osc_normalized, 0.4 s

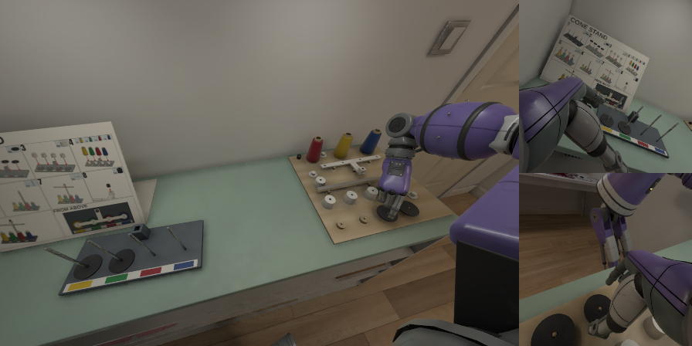R 223 -522 61, -30 -13 -95, -40 91 1, 45, tips 15 6 125, 15 88 125, 6 44 74, -10 40 66. L 336 395 176, 6 -86 -50, -100 -7 0, 96, tips 15 12 123, 21 -106 124, 4 -106 125, -13 -107 122. Base. Head -29 46. Camera 165 -39 490, 61 -34 -72, -48 -87 0

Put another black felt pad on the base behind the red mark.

[0.001, -0.006, -0.033, 0.002, 0.003, 0.008, 0.07, 0.000, 0.000, 0.000, 0.000, 0.000, 0.000, 0.000, 0.000, 0.000, 0.000, 0.000, 0.000, 0.000, 0.000, 0.000, 0.000, 0.000, 0.000, -1.00, 0.000, 0.000, 0.000, 0.000, 0.000, 0.000, 0.000, 0.000, 0.000, 0.000, 0.000, 0.000, 0.000, 0.000, 0.000, 0.000, 0.000]
